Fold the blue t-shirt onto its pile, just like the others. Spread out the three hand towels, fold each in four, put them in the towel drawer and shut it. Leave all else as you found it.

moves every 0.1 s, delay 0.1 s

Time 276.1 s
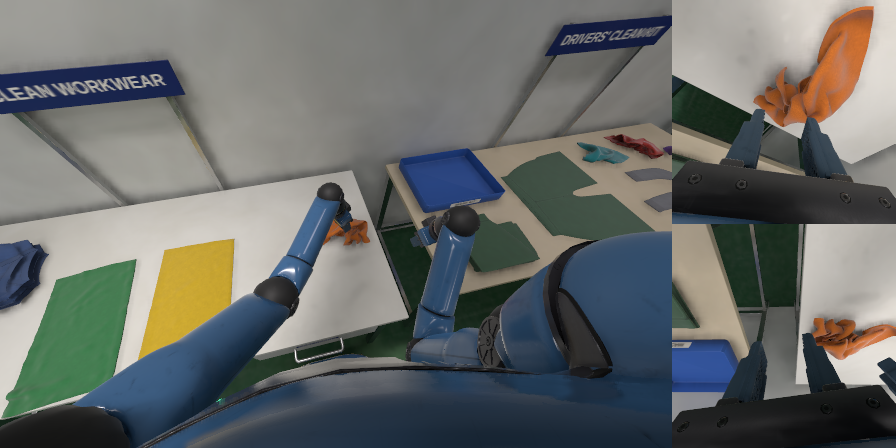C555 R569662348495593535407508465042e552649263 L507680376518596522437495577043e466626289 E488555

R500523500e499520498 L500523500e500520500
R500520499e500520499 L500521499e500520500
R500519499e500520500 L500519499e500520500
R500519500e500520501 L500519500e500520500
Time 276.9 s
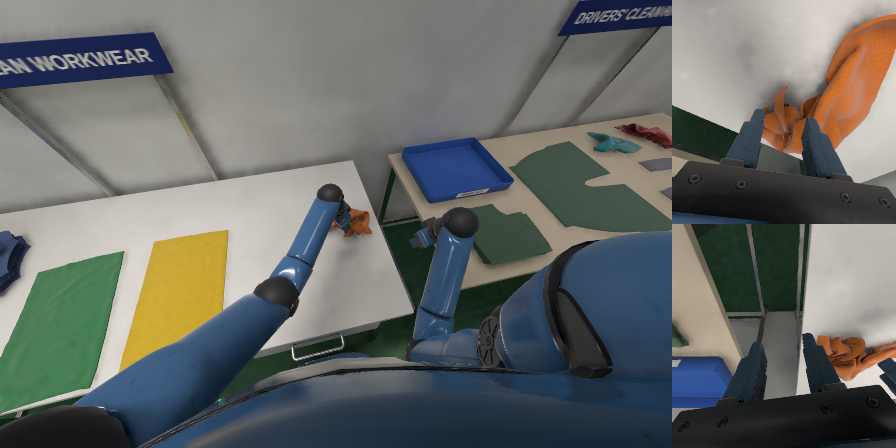C555 R569663348495593535407508465042e552649262 L506681376518596522437495577043e466626289 E488555

R500518500e500520501 L500519500e500520500
R500515499e501520503 L500515499e500520500
R500508500e501514503 L500507500e500514500
L500502500
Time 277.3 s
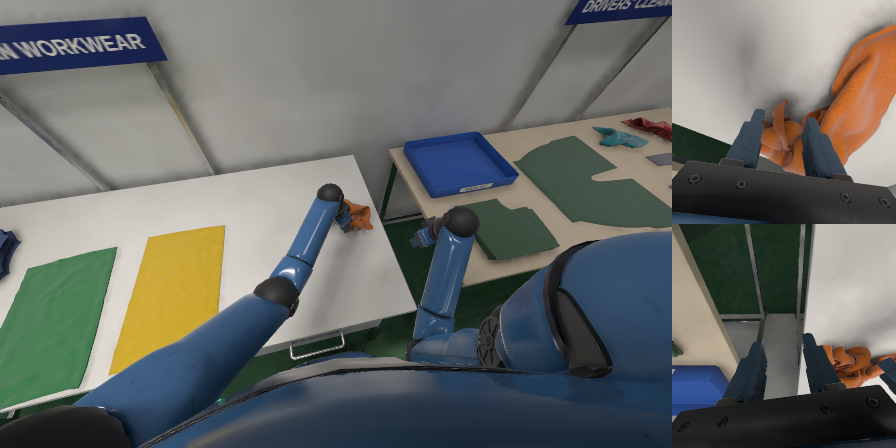C555 R569662348495593535407508465042e552649262 L506681376518596521437495577043e466626289 E488555

hold
hold
hold
hold
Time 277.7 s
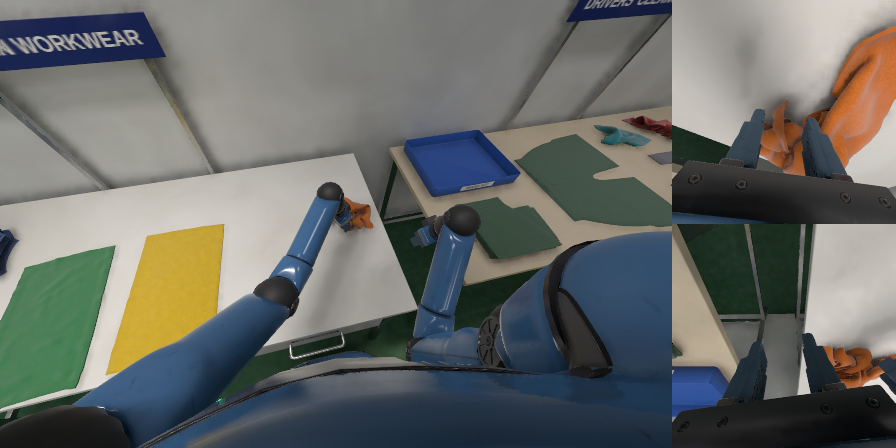C555 R569661348495593535407508465042e552649263 L506680376518596521437495577043e466626289 E488555

L501502501500502498496
L502504503501504497494
L502507504501505496500
L502510505501505496500
